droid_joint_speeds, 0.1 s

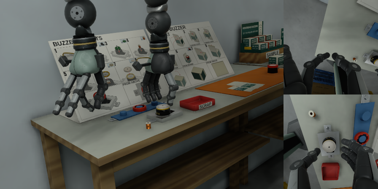R joints 93 -4 -140 93 -40 -1 -158, 445 -11 63, 3 0 -100, 96 -28 3, 56, tips 0 -38 145, 23 37 147, 0 36 147, -23 36 147. L joints 85 38 -116 94 -61 -6 -124, 506 226 105, -1 -1 -100, 0 -100 1, 4, tips 0 12 145, 23 -103 129, 0 -10 147, -23 -103 129. Torso joints 881. Base. Camera -58 764 318, 58 -78 -25, -81 -58 -9

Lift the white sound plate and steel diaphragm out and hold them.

[0.00, 0.00, 0.00, 0.00, 0.00, 0.00, 0.00, 0.56, 0.000, 0.000, 0.000, 0.000, 0.000, 0.000, 0.000, 0.000, 0.000, 0.000, 0.000, 0.000, 0.00, 0.00, 0.00, 0.00, 0.00, 0.00, 0.00, 0.96, 0.000, 0.000, 0.000, 0.000, 0.000, 0.000, 0.000, 0.000, 0.000, 0.000, 0.000, 0.000, 0.000, 0.000, 0.000, 0.00]
